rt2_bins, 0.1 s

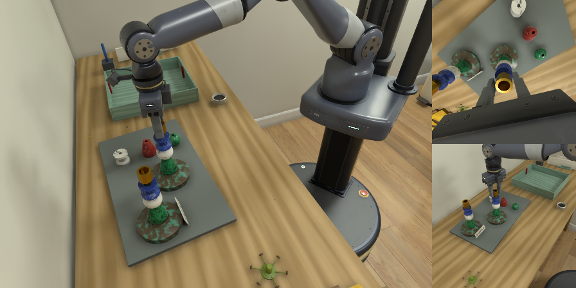R 616 -279 194, 0 0 -100, -71 -71 0, 38. Base. Camera 982 221 663, -57 -49 -66, -61 79 -6

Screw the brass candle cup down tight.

0 128 127 128 128 129 129 167 128 128 128
